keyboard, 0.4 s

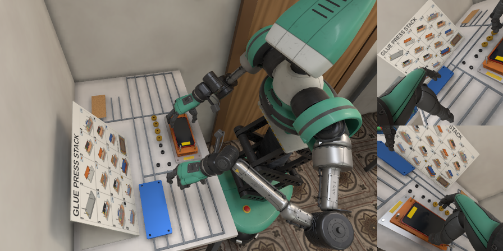R 29 838 678, -2 100 2, -97 -1 -25, 77, tips 14 1 124, 24 93 125, 6 92 125, -10 40 66, -22 39 60. L 48 828 412, 1 100 1, 100 -1 -7, 96, tips 15 9 124, 24 -102 125, 7 -102 125, -10 -40 66, -21 -39 60. Base. Camera 948, 5 78 62, 100 -6 0

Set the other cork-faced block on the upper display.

B 44 0 0.1
